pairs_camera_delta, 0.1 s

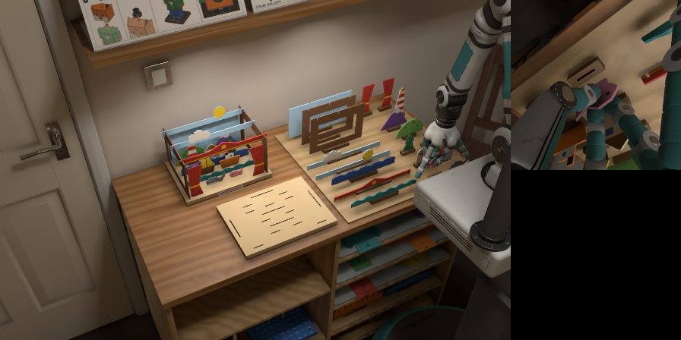R 585 -31 1711, 4 75 66, -44 -58 69, 2, tips 0 -6 146, 99 -32 140, 6 8 147, -6 8 148, -100 -33 140. Base. Camera 1213, -3 -75 -66

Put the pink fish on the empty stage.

position x=-47 y=-2 z=-30 rotation rx=-0.1 ry=-0.3 rz=+0.2 grip=-2 thumb thumb_x=+0 thumb_y=+8 thumb_z=-5 index index_x=+2 index_y=-1 index_z=-1 middle middle_x=-7 middle_y=-9 middle_z=-6 ring ring_x=+7 ring_y=-9 ring_z=-6 little little_x=-1 little_y=+0 little_z=+0 | base forward=+0 left=+0 turn_left=+0.0
